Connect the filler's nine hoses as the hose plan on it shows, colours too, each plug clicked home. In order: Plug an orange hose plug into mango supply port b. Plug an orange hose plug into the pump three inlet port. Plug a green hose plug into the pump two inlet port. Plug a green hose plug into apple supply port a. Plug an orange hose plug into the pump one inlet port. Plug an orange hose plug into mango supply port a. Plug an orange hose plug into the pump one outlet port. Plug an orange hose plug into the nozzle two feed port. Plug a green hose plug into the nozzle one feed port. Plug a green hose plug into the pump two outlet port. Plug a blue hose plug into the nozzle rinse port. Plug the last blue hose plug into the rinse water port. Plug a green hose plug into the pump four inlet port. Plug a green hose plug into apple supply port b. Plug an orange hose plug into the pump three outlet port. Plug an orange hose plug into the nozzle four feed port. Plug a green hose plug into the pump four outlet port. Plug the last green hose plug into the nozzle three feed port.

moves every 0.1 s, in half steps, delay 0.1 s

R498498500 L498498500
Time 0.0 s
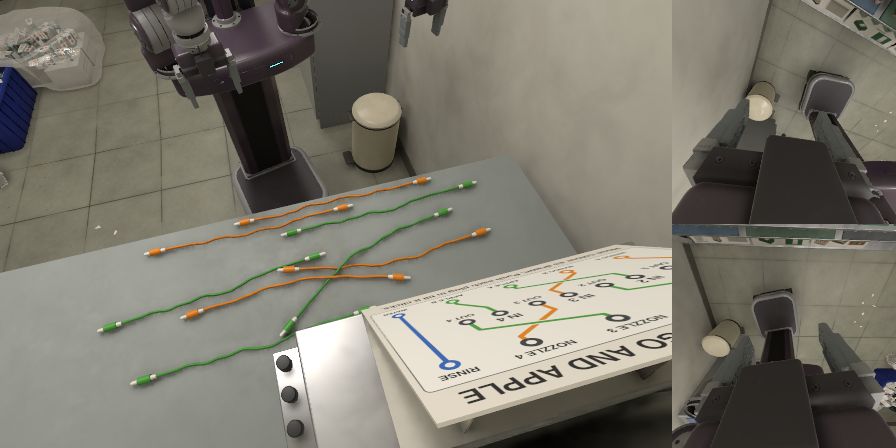C561 R423645413499600500410499456094e385554460 L549657480500600500410500456094e496560498

B503501499
R498500502 B510505496
B520510492
B531515488
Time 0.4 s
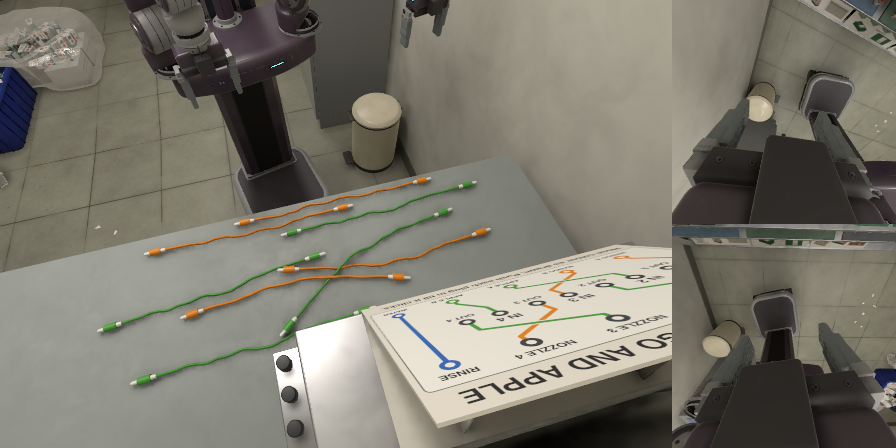C561 R424645411500600500410499457094e388554457 L552656476500600499410500457094e499560494

B541519484
B549522480
B554525478
B559527476
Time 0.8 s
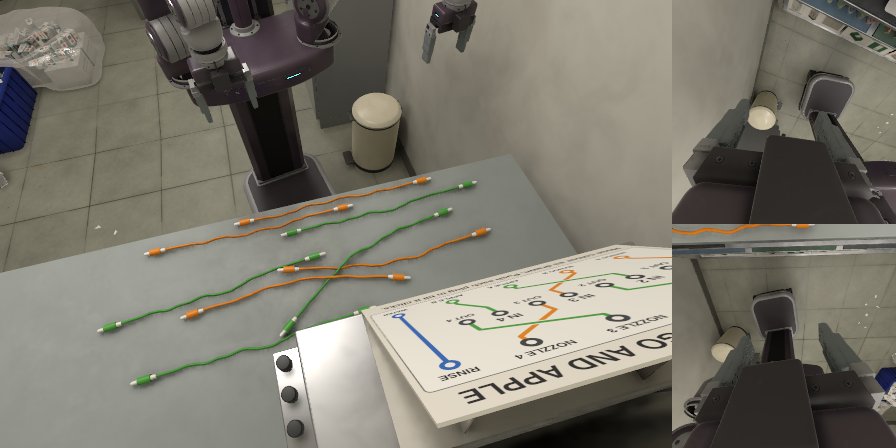C561 R437645397499600500408499462094e402554445 L567657455500600499408500461094e515560476

B562529475
B563529475
B562528476
B559527477
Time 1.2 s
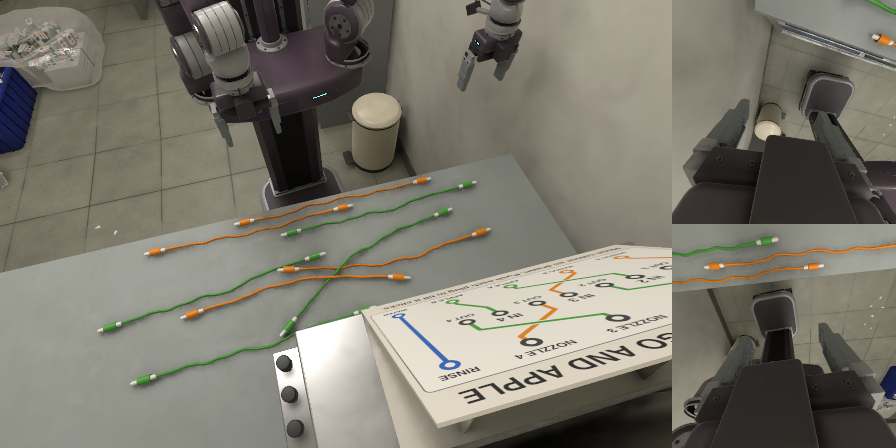C561 R452645377499600500405499468094e420554428 L586657426500600500405500468094e535560451

B555525478
B548522480
B540518484
L495496505 B530515488
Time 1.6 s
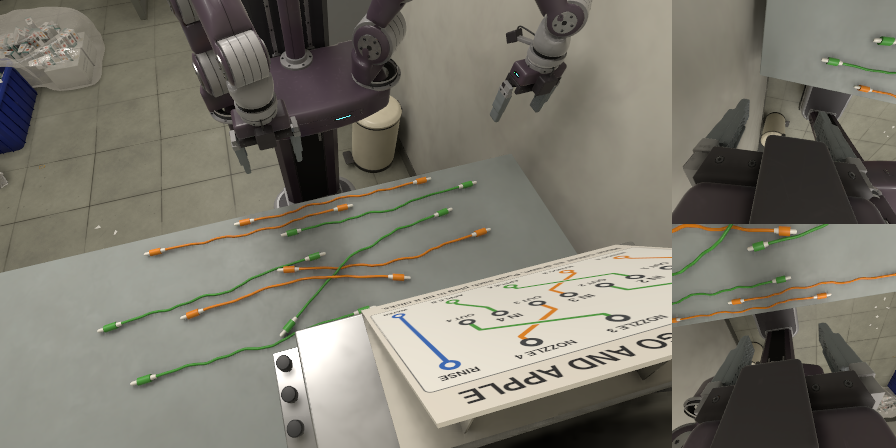C561 R462645360499600500403499474094e433554414 L599657401500600500404500474094e549560430

B520510492
B510505496
hold
hold
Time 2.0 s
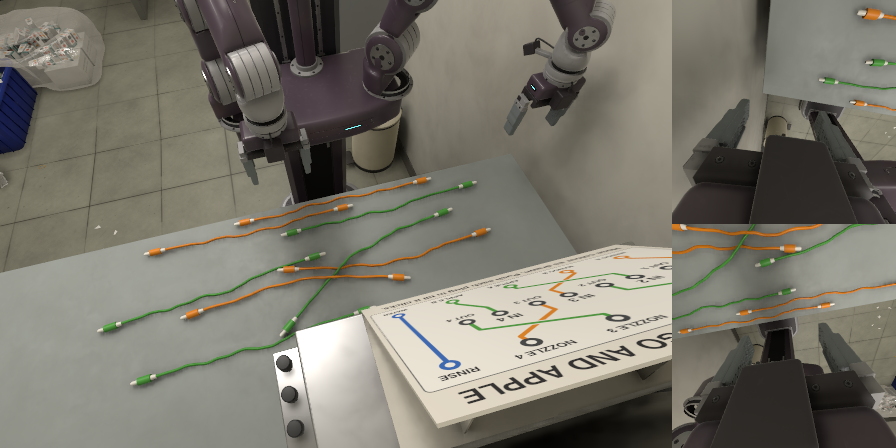C561 R464645357499600500403499475094e436554410 L602657395500600500403500475094e553559424

hold
hold
hold
hold
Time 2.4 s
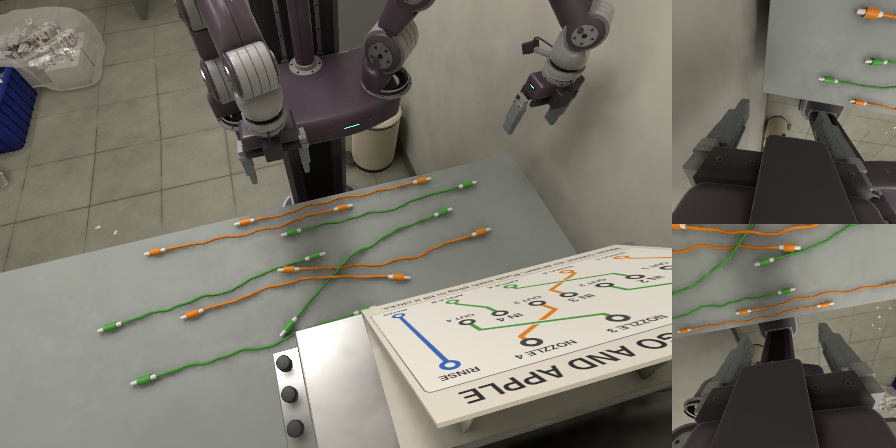C561 R464645357499600500403499475094e437554410 L602657395500600500403500475094e553560424

hold
hold
R498492502e500494500 L498492502e500494500
R498478500e500480500 L498478500e500480500
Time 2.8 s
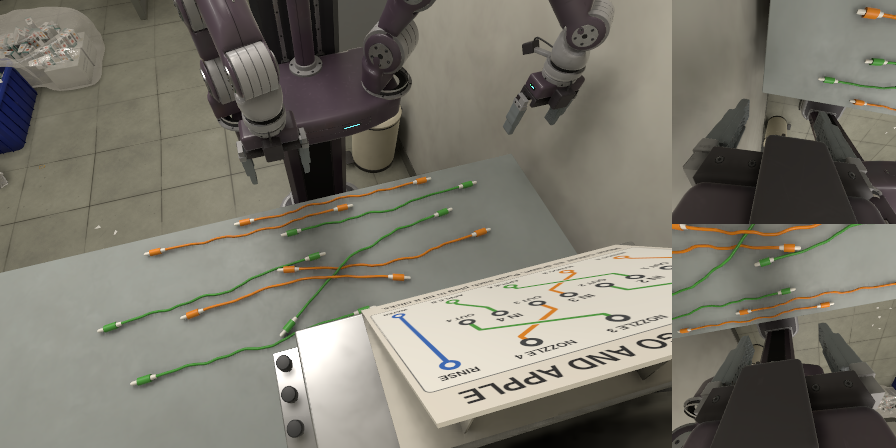C561 R464645357499600500403499475094e437553410 L602656396500600500403500475094e553559424

R498462500e500464500 L498462500e500464500
R498450502e500456502 L498448502e498454502
R498444502e497454504 L498442502e495452503
R498448502e500454502 L498446502e498454502
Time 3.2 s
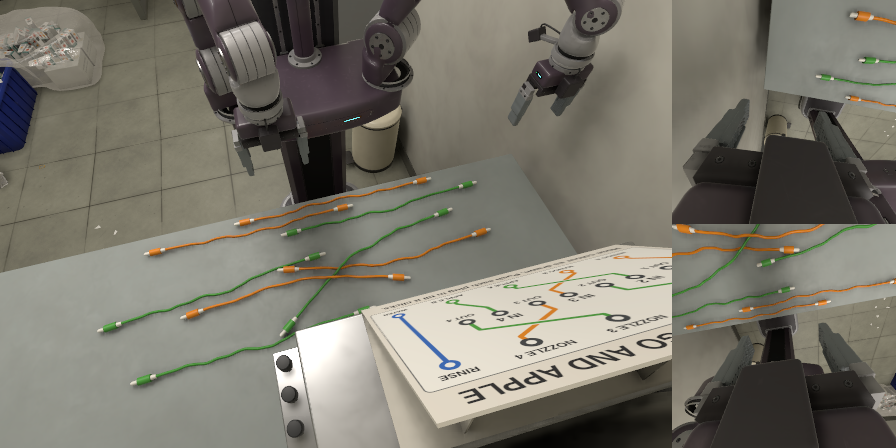C561 R464635357499600500403499475094e436545410 L602647395500600500403500475094e552551424

R498454502e500456500 L498454502e500456500
R498458502e500456500 L500456500e502458500
R498458500e500458500 L500456500e502458500
R498462500e503458496 L498462502e502458498
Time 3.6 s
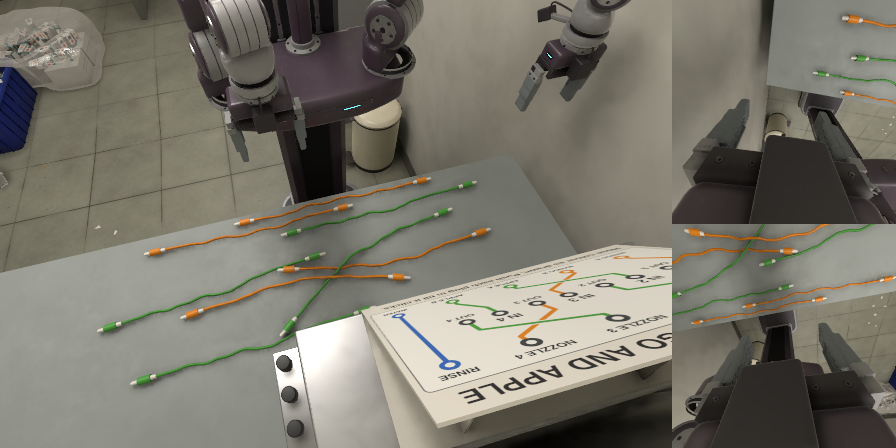C561 R464626357499600500403499475094e436536411 L602637395500600500403500475094e552542424

R498474502e503462494 L498474502e507464497
hold
hold
hold
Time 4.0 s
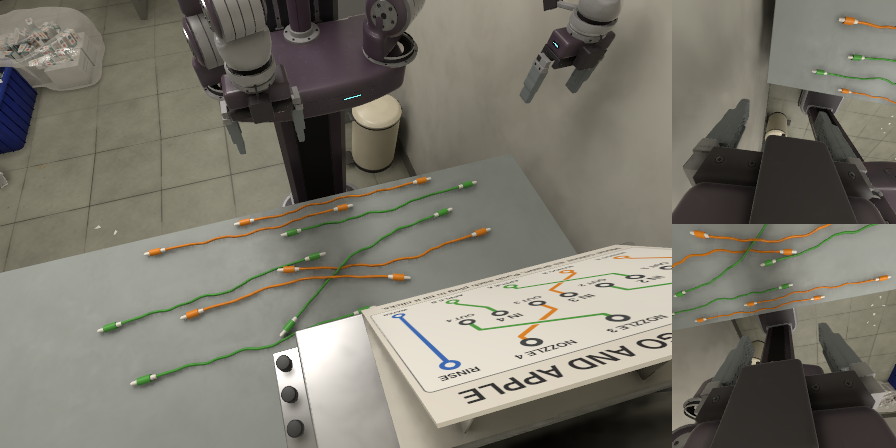C561 R464623357499600500403499475094e437531410 L602634395500600500403500475094e553537424

hold
hold
R514500490497502491460 L495490479493498495460
R530502479495506483460 L495484455483498491460
R542504465492510474460 L495478432474496485460
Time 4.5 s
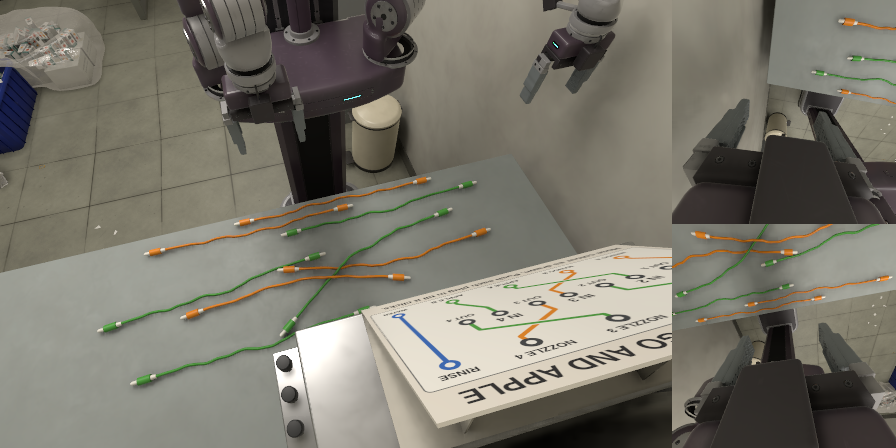C561 R466623355503600499403502476067e437531409 L602633393502600496403501474070e552537424

R550504454489512468473 L496472418468494483472
R552502444485516467500 L493466410465494482500
R547498437483518467500 L493460410463492482500
R538496431481520468500 L492456415463490482500
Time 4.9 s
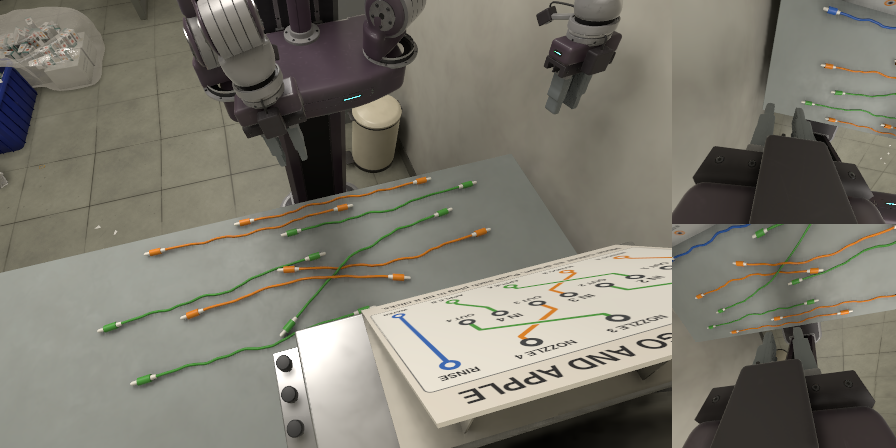C561 R477624345523597490403521485027e439532404 L601628376514596475405506470027e546535424

R529494426480522472500 L491452419463490482500
R520492418480526476500 L489448421464488484500
R510494415479528478500 L490446425464488486500
R499496413479532482500 L490444429464486486500
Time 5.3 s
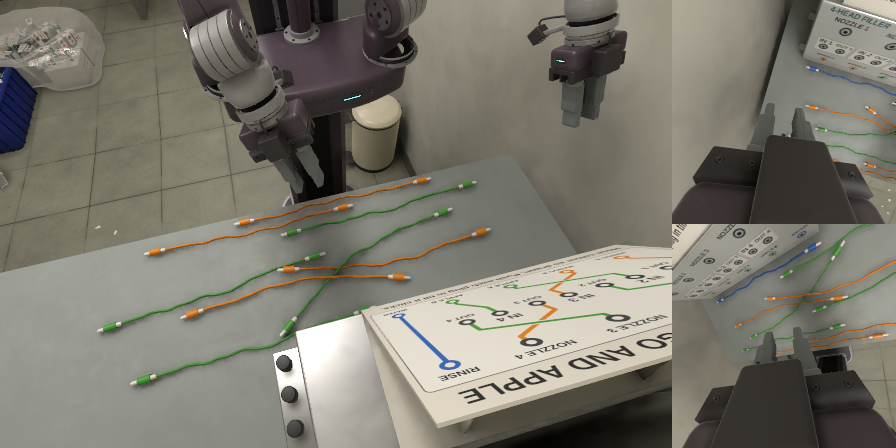C561 R483624329537589474407538497027e440534398 L599618359528585455409509460027e540533425

R486498413478534486500 L491442436464484486500
R474502414479534490500 L488440441464480488500
R463506417481534493500e504512462 L487440445465480490500
R458510426485534495500 L488446451469480493500
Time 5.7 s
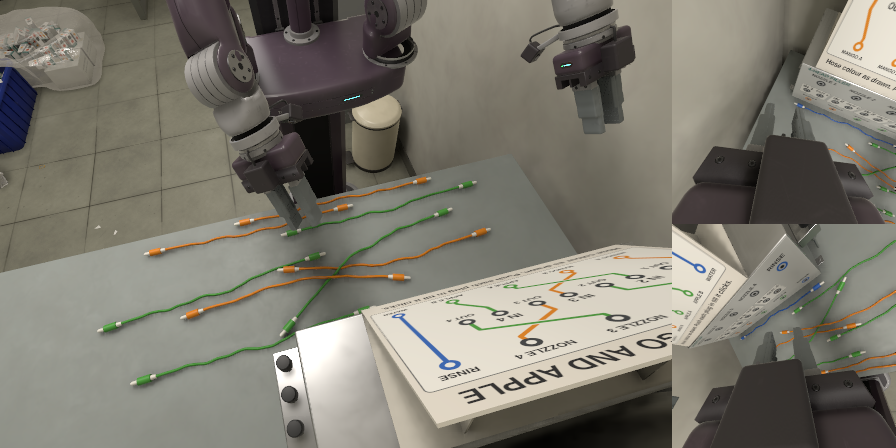C561 R480624311536581454412546512027e441537390 L598608346542568440416506447027e536532426

R456512436486532500500 L491452460473480493500
R451516441488532502500 L490458466474478496500
R439520441489536504500 L488460465474474498500
R430528444493538505500 L486466465476470500500
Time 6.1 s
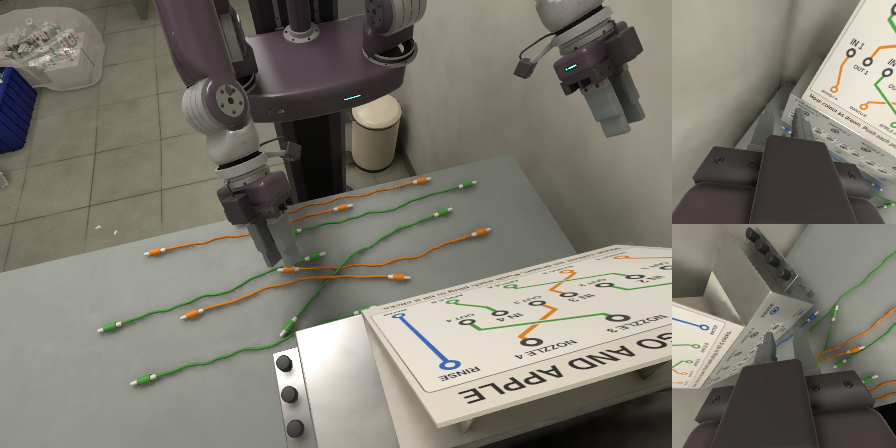C561 R471628297524576440417548527027e442540383 L596599338554555436425497434027e534532424

R424534447495540507500 L484476465477468502500
R420540456496540510500 L477494466479468505500
R416546468500540512500 L471510469483466507500
R414548479504538513500 L463528469488464510500
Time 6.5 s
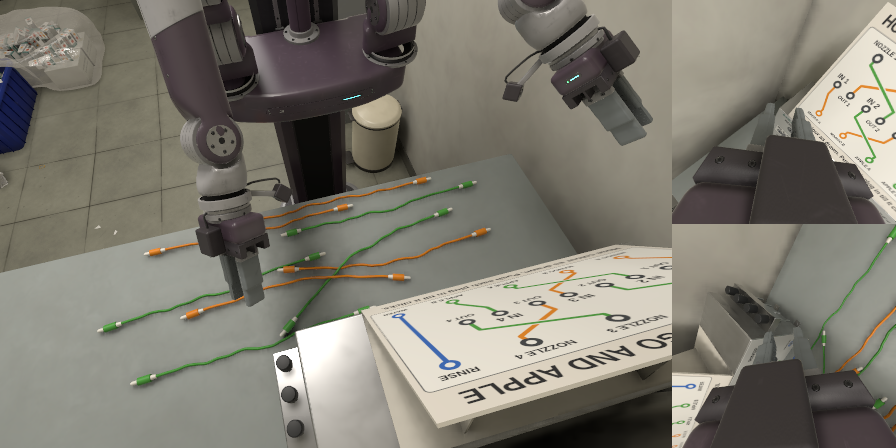C561 R455636287503575434425545548027e443544372 L593596330567547443443484420027e533533417

R415550488506538515500 L453548468496464513500
R417554496509538516500 L441566468499466516500
R418558504512536514500 L432578468503470517500
R422560515514534514500 L427584474507474517500
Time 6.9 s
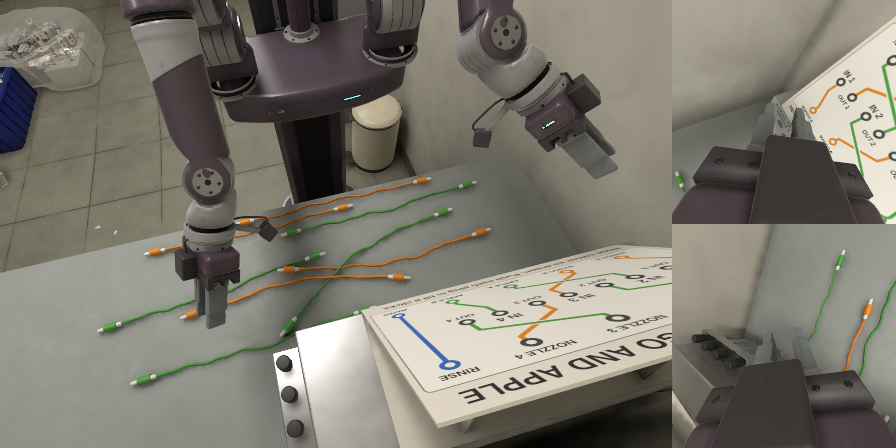C561 R438647284479578441436535569027e442551363 L582607323575553460467477408027e530540401

R425560524516534515500 L426586479509480516500
R430560533518534513500 L426586483509482516500
R434560540520534512500 L425588487509484516500
R439560547522532512500 L422588491512486514500
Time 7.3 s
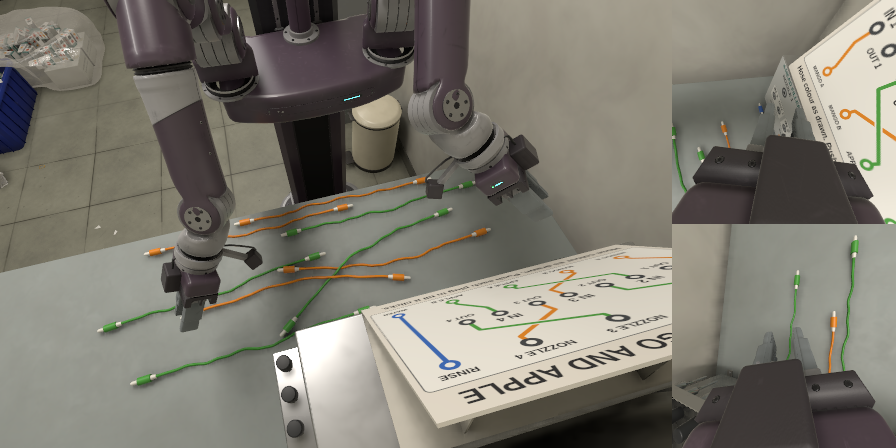C561 R423660289459581458452520585027e441559355 L567626318573563476485481403027e523550387

R447560552522530512500 L424588493512488514500
R455564549521526510500 L423588497512490514500
R467574541517520507500 L423588501510492514500
R479578527511514506500 L422588505510492514500
